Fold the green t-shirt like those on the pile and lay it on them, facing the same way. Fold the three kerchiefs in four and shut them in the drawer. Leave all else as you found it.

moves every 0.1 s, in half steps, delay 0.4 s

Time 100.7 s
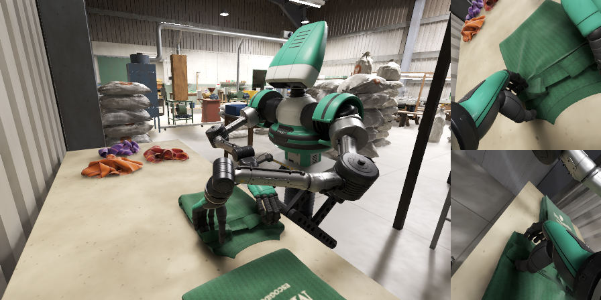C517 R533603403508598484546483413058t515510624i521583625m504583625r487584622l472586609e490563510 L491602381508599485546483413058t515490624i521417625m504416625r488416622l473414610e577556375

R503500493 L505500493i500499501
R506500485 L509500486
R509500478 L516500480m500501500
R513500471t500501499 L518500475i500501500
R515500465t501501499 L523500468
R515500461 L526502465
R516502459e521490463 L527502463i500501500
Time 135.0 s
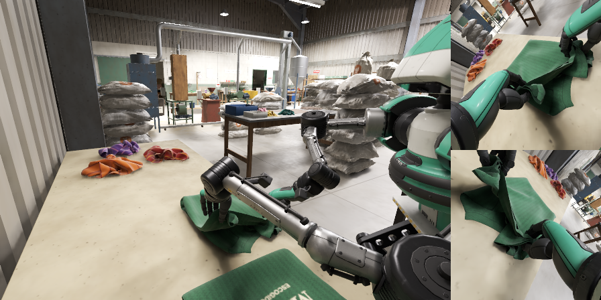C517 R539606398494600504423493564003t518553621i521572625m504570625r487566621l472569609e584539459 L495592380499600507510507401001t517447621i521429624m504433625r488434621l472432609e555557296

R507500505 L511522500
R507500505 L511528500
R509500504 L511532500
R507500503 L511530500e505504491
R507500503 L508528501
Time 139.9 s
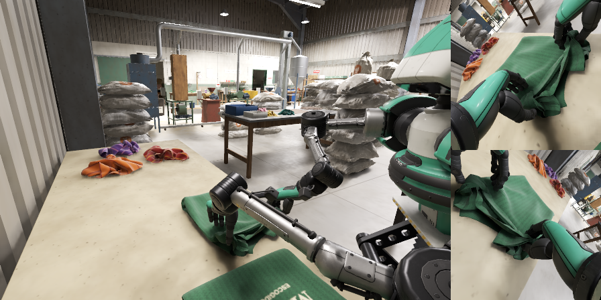C517 R542606400495600504423493564003t518553621i521572625m504570625r487566621l472569609e585539462 L499599380499600507510507401055t515488624i521418625m504418625r487418622l473416609e557559293

hold
L501506503
L503514503
L507524505498500499500
L507530505
L506532507496500499500
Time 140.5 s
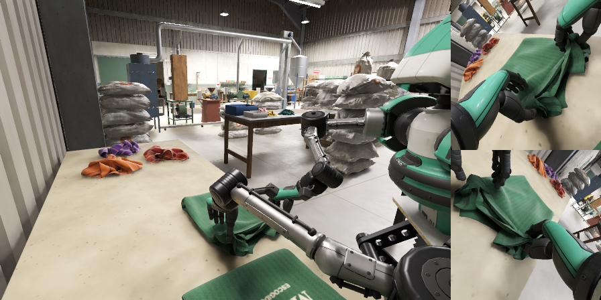C517 R542606400495600504423493564003t518553621i521572625m504570625r487566621l472569609e585539462 L499598380499600507510507401055t515488624i521418625m504418625r487418622l473416609e557559293

L506528507
L506524507497500501500
L507520505
L506514502498500499500
hold
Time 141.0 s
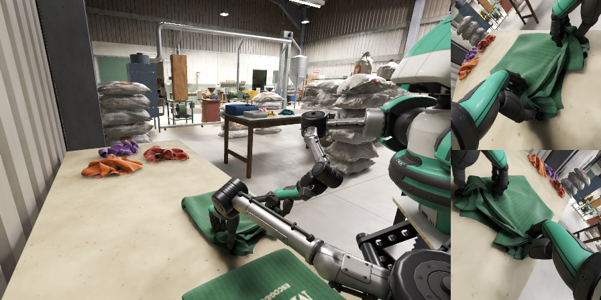C517 R542606400495600504423493564003t518553621i521572625m504570625r487566621l472569609e585539462 L501606382500600504510504401055t515488624i521418625m504418625r487418622l473416609e558562295

Lm501499501
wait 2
Lt500497500i501502500m500502501r500503500l500502500
Lt500495500i500505500m500504500r500505500l500504500
Lm500505500r500505500l500504500
Lt500495500i500505500r500505500l500504500
Lt500496500m500504500r500506500l500504500
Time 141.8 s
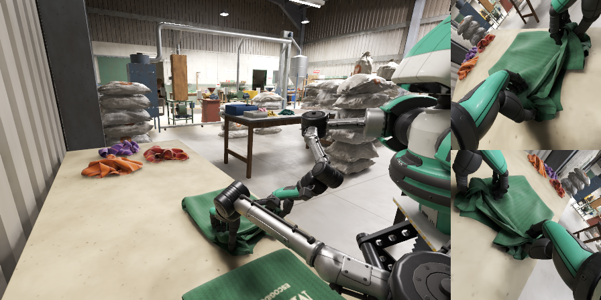C517 R542606399494600504423493564003t518553621i521572625m504570625r487566621l472569609e585539462 L501607382499600505511505401054t515488624i521419625m504419625r488418622l473416609e558562295

Lt500496500i501505500m500504501r500506500l500504500
Lt500496500r500506500l500504500
Lt500496500m500504500r500506500l500504500
Lt500495500i500504500m500505500r500506500l500504500
Lt500495500i500504500r500506500l500504500
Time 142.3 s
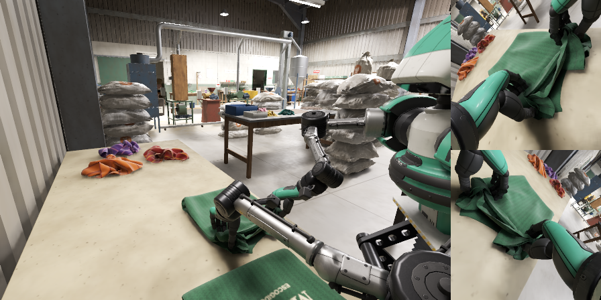C517 R542606400494600504423493564003t518553621i521572625m504570625r487566621l472569609e585539462 L501607383499600505511505401044t515483624i521423625m504424625r488427622l473423609e558562295

Lt500495500i500504500m501505500r500506499l500505500
L502514494t500495500i500504500m501505500r500506499l500505500
Lt500495500i500504500r500506500l500505500
Lt500494500i500505500m500505500r500505500l500505500
L502514494t500494500m500505500r500505500l500505500
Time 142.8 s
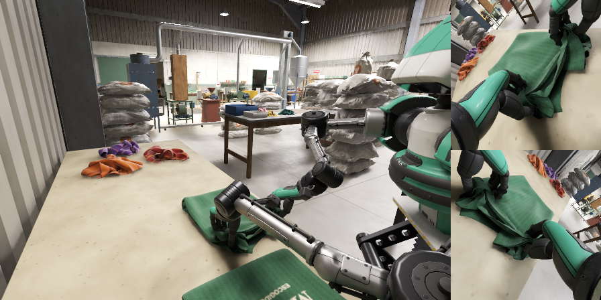C517 R542606400494600504423493564003t518553621i521572625m504570625r487566621l472569609e585539462 L501607383499600505511505401036t515478625i521426625m504427625r487435622l473429609e558562295

Lt500494499i500505500m500505500r500506500l500505500
Lt500494499i500506500m500505500r500506500l500505500
Lt500494500m500505500r500506500l500506500
Li500507500m500505500r500507499l500506500
Lt499495500i500501500m500505500r500507499l500506500
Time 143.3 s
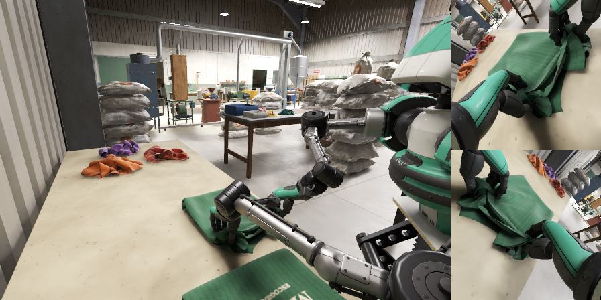C517 R542606400494600504423493564003t518553621i521572625m504570625r487566621l472569609e585539462 L501607383499600505511505401026t515472625i521429626m504431625r487443622l472437609e558562295

Lt499493499i500501499m500505500l500506500
Lt499492499m500505500l500506500
Lm500501500
Lt500494500
Lt500495500i501500500
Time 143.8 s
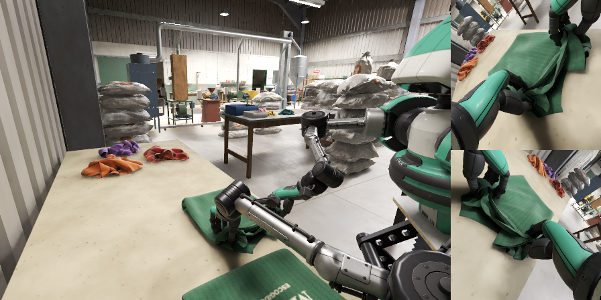C517 R542606400494600504423493564003t518553621i521572625m504570625r487566621l472569609e585539462 L501607383499600505510505401018t515466625i521431626m504436626r487451622l472447610e558562295

Lt500494500
Lt500493499
Lr500497500l500498500
Lt501485494i500508499m500505499r501488500l500487500
Lt503472485i499515496m500509497
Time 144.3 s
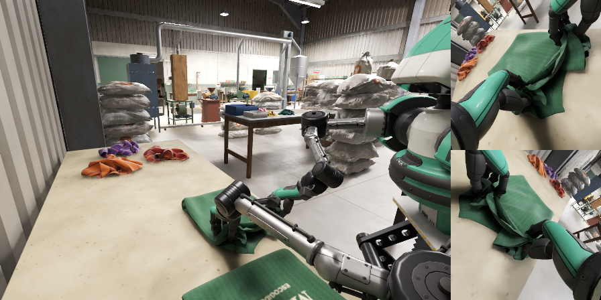C517 R542606400494600504423493564003t518553621i521572625m504570625r487566621l472569609e585539462 L501607383499600505510505401010t515459625i521431625m504437625r487452622l472451610e558562295

Lt505465478i499521494m500512496
hold
Li500519494
hold
hold
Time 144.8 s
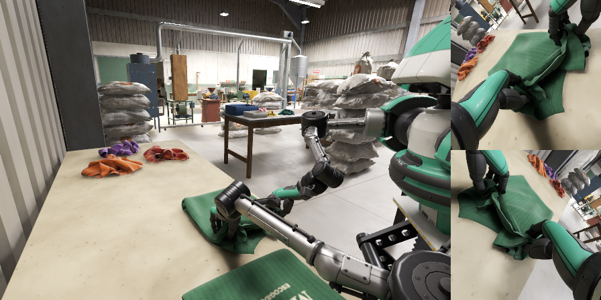C517 R542606400494600504423493564003t518553621i521572625m504570625r487566621l472569609e585539462 L501607383499600505510505401001t516451623i521432625m504437625r488441622l472439610e558562295

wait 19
R498496499 L500504496
R499488502 L500494496
R499480504 L498482499
R499474504 L497470501
R498466506 L496458505m501511495
R499464508e503476510 L495454507
R498466510 L495458509
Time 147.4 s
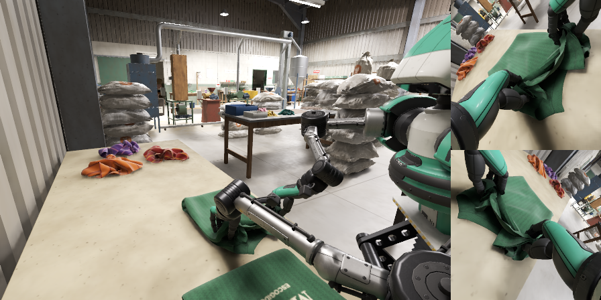C517 R542604400495600504423493564003t518553621i521572625m504570625r487566621l472569609e586538462 L501605382500600504511504401001t516451623i521433625m503437625r488440622l472438610e558562295

R496468509 L493464508
R496474509 L492472505e491484507
R497480507 L494478504
L497488503
hold
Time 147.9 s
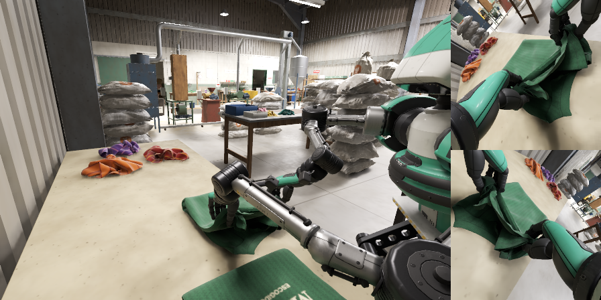C517 R541595402494600504423493564003t518553621i521572625m504570625r487566621l472569609e587533465 L500595384500600503510503401001t516450623i522433625m503437625r488440622l472438610e555559297

hold
hold
R502498501
hold
hold
R500500500
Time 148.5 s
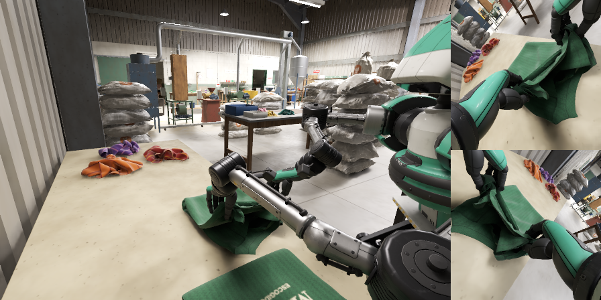C517 R540592403495600504423493564003t518553621i521572625m504570625r487566621l472569609e587532466 L499592385500600503511503401001t516450623i522433625m503437625r488440622l472438610e554557298

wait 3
R498506499 L499504497
R497514497 L495512496
R493520495 L492518493
R492524493 L492522493
R492528493 L491526490
R492530493 L491530490
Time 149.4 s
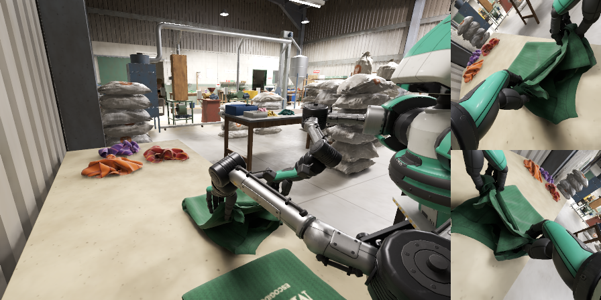C517 R540593403495600504423493564003t518553621i521572625m504570625r487566621l472569609e587533465 L499593385500600503511503401001t516450623i522433625m503437625r488440622l472438610e554557298

R493530491 L493530491
R493526491 L495528492
R494522493e495504490 L497522492
R495516496 L498516495
L497508497
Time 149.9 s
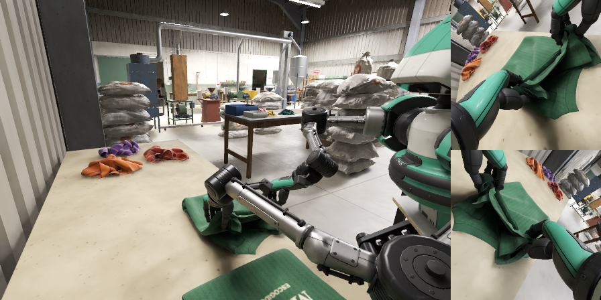C517 R538601401495600504423493564003t518553621i521572625m504570625r487566621l472569609e585537462 L496600382500600503511503401001t516450623i522433625m503437625r488440622l472438610e555560298

hold
hold
hold
hold
hold
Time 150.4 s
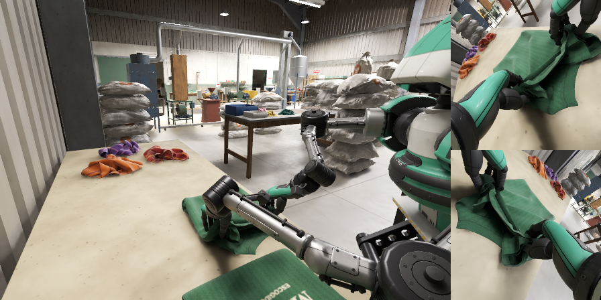C517 R536605400495600504423493564003t518553621i521572625m504570625r487566621l472569609e585538460 L495604381500600503511503401001t516450623i522433625m504437625r488440622l472438610e556561298

Rt502520487i499484496m501492497r501501500l500501500 Lt503475484i499516495m501509496r500498500l500498500
Rt499498498i499493499m500499499r500506500l500506500 Lt501497496i499505498m501499499r499491500l500491500
Rt498471503i500504500m500506500r500512500l501510500 Lt499525502i499493500m500488500r499484500l499484500
Rt498464504i500508501m500509501r500512500l501510500 Lt499531503i500487501m500484501r500487500l499484500
Rt498463502i500511501m500509501l500507500 Lt499535502i500486501m500486501r500489500l500489499
Rt499482500i500505500m500504500l500503500 Lt500518500i500493500m500494500
Rt500495500m500501500
Lt499500500i500501500
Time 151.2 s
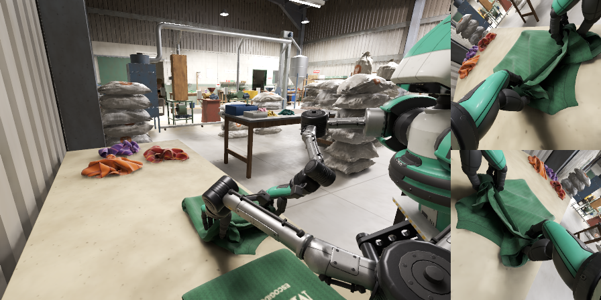C517 R536605400495600504423493564020t516538623i521572625m504573625r487574621l472577609e585538460 L495604381500600503511503401016t516462623i521430624m504430625r487428622l472426610e556561298

Lt500499500
hold
hold
hold
hold
hold
